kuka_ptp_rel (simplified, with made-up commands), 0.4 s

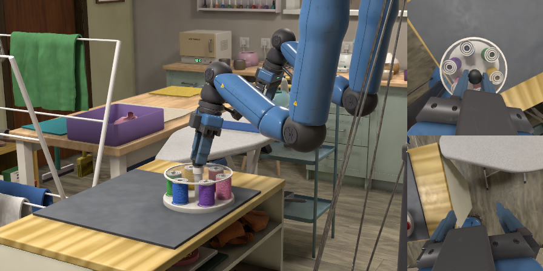R joints 17 2 123 6 -105 -14, 474 -313 191, 35 -1 -94, -1 -100 0, 94. L joints -22 2 111 -15 -108 67, 449 126 129, 17 20 -97, 77 -64 0, 31. Torso joints 830. Base. Camera -384 1543 604, 48 -84 -24, -87 -50 -1

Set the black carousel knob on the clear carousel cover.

L: PTP_REL {A1 -0.08, A2 -0.03, A3 -0.17, A4 -0.14, A5 0.35, A6 0.12}
L: GRIP(41.7)
